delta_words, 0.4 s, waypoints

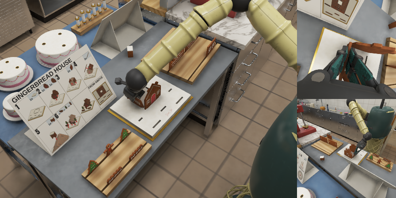R -93 987 873, -16 89 43, 61 -25 75, 7. Camera 1082, -1 76 65, 100 1 0

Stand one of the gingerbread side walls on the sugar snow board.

R right 6 down 1 away 7 tipnear 6 tipleft 5 open 1
